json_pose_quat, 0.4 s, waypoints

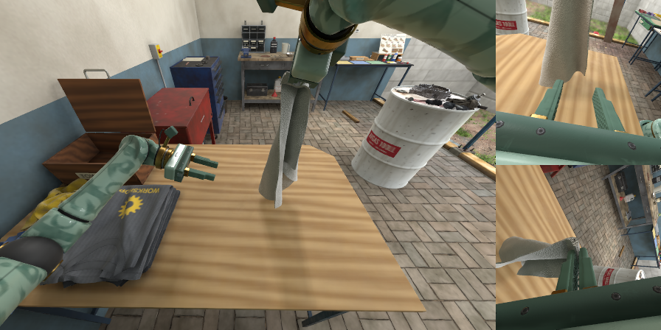R 537 -101 1296, 78 1 -63, 61 -22 76, 4. L 511 108 1038, -2 -94 -35, -100 2 1, 44. Base. Head 0 42. Camera 148 0 1387, 74 0 -67, 0 -100 0
{"right": {"position": [0.537, -0.101, 1.296], "rotation": [0.267, 0.704, 0.565, 0.339], "gripper": 0.004}, "left": {"position": [0.511, 0.108, 1.038], "rotation": [0.410, 0.575, -0.585, 0.399], "gripper": 0.044}, "base": [0.000, 0.000, 0.000], "head": [-0.001, 0.732]}

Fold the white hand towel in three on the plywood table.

{"right": {"rotation": [0.267, 0.704, 0.563, 0.340], "gripper": 0.003}, "head": [-0.002, 0.732]}
